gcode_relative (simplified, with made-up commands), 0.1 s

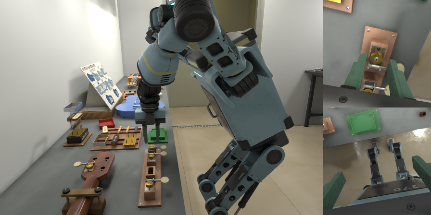R 299 16 339, 0 0 -100, 0 -100 0, 110. L 392 240 71, 0 0 -100, -100 3 0, 34. Base. Camera 376 1026 430, -3 -96 -28, -100 4 -4

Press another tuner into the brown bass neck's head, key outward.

T2 G91 G1 X-0.1 Y0.0 Z-4.5
